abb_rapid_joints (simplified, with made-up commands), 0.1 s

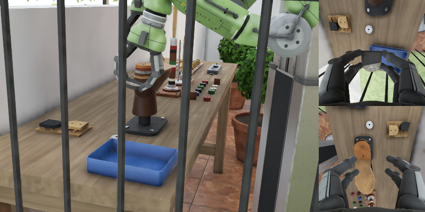R joints -23 -47 82 89 106 161 149, 365 -84 1055, 13 2 -99, 94 -32 11, 68, tips 18 -42 147, 18 42 147, -18 42 147, -18 -42 147. L joints -11 -48 62 103 137 125 129, 380 133 989, 27 -7 -96, -91 31 -28, 43, tips 19 29 147, 18 -31 146, -18 -30 146, -18 28 146. Torso joints 807. Base. Camera 375 1065 1195, -6 -96 -28, -100 5 4
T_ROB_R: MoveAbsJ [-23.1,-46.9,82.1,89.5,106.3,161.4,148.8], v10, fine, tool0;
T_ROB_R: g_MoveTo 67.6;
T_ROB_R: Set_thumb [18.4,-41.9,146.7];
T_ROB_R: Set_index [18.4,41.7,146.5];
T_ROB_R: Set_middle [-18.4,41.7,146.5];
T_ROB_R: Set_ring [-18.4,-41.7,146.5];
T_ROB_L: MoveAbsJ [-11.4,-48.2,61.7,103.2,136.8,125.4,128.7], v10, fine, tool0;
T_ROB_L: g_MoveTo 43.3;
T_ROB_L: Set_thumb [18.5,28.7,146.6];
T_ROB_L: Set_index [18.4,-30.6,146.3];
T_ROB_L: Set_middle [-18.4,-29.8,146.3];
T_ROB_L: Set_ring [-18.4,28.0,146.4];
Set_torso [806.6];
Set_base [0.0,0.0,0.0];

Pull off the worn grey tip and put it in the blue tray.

T_ROB_R: MoveAbsJ [-27.0,-46.3,87.4,78.7,104.7,165.2,150.2], v500, fine, tool0;
T_ROB_R: g_MoveTo 68.1;
T_ROB_R: Set_thumb [18.4,-42.1,146.8];
T_ROB_R: Set_index [18.4,42.1,146.5];
T_ROB_R: Set_middle [-18.4,42.1,146.5];
T_ROB_R: Set_ring [-18.4,-42.0,146.5];
T_ROB_L: MoveAbsJ [-6.8,-44.9,54.2,100.7,140.6,116.8,129.0], v400, fine, tool0;
T_ROB_L: g_MoveTo 28.5;
T_ROB_L: Set_thumb [18.4,12.7,141.8];
T_ROB_L: Set_index [18.4,-8.3,140.1];
T_ROB_L: Set_middle [-18.4,-8.0,139.5];
T_ROB_L: Set_ring [-18.4,6.7,139.9];
Set_base [0.0,0.1,0.0];
